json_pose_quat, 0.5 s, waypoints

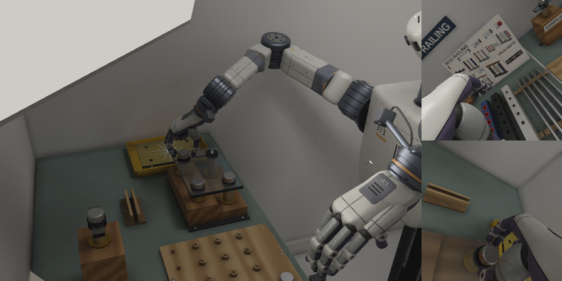R 552 -366 926, -1 -1 -100, 92 -39 -1, 43, tips 15 18 124, 24 75 126, 7 76 125, -10 40 65, -22 40 59. L 460 305 1135, 0 0 -100, -100 0 0, 96, tips 15 12 123, 21 -106 124, 4 -106 125, -13 -107 122, -28 -104 102. Base. Camera 798 692 1596, -26 -83 -50, -96 30 0
{"right": {"position": [0.552, -0.366, 0.926], "rotation": [0.000, 0.834, 0.551, -0.005], "gripper": 0.043, "thumb": [0.015, 0.018, 0.124], "index": [0.024, 0.075, 0.126], "middle": [0.007, 0.076, 0.125], "ring": [-0.010, 0.040, 0.065], "little": [-0.022, 0.040, 0.059]}, "left": {"position": [0.460, 0.305, 1.135], "rotation": [0.001, 0.707, -0.707, 0.000], "gripper": 0.096, "thumb": [0.015, 0.012, 0.123], "index": [0.021, -0.106, 0.124], "middle": [0.004, -0.106, 0.125], "ring": [-0.013, -0.107, 0.122], "little": [-0.028, -0.104, 0.102]}, "base": [0.000, 0.000, 0.000]}

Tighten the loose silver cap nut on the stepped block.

{"right": {"position": [0.552, -0.367, 0.926], "rotation": [0.000, 0.511, 0.860, 0.001], "thumb": [0.014, 0.017, 0.124], "ring": [-0.010, 0.040, 0.066], "little": [-0.021, 0.039, 0.060]}, "left": {"position": [0.460, 0.306, 1.135]}}
